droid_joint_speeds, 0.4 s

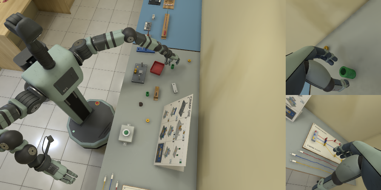R joints 164 57 43 105 71 -15 -47, 479 -342 387, 0 0 -100, 100 0 0, 81, tips 13 -10 103, 18 89 104, 3 90 105, -11 90 102. L joints 109 48 -6 57 6 -9 -6, 508 657 62, -1 0 -100, -67 -74 1, 48, tips 13 -9 105, 20 -69 106, 5 -69 105, -8 -34 55. Torso joints 754. Base. Camera 800 -204 1241, -26 37 -89, 83 55 -1

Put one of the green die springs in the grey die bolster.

[0.00, 0.00, 0.00, 0.00, 0.00, 0.00, 0.00, 0.00, 0.000, 0.000, 0.000, 0.000, 0.000, 0.000, 0.000, 0.000, 0.000, 0.000, 0.000, 0.000, -0.22, 0.01, 0.10, -0.12, -0.07, 0.05, 0.05, 0.59, -0.001, -0.013, 0.000, 0.000, 0.018, 0.000, 0.000, 0.017, 0.000, 0.000, 0.000, 0.000, 0.000, 0.000, 0.000, 0.000]
